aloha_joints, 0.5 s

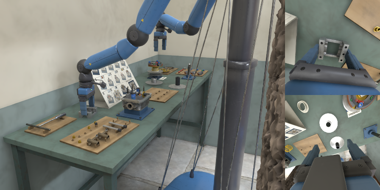R joints 20 28 81 0 -108 -20, 562 -394 265, 0 0 -100, 0 -100 0, 94. L joints 17 23 44 0 -68 7, 517 348 32, 0 -1 -100, -41 91 -1, 84. Torso joints 845. Base. Camera -435 1143 484, 57 -76 -30, -80 -60 0
[0.299, 0.406, 0.773, 0.009, -1.179, 0.122, 0.89, 0.353, 0.481, 1.405, 0.000, -1.887, -0.353, 1.00, 0.845, 0.000, 0.000, 0.000]

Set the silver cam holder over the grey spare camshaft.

[0.295, 0.308, 1.088, 0.008, -1.395, 0.155, 0.78, 0.355, 0.479, 1.409, 0.000, -1.888, -0.355, 1.00, 0.845, 0.000, 0.000, 0.000]
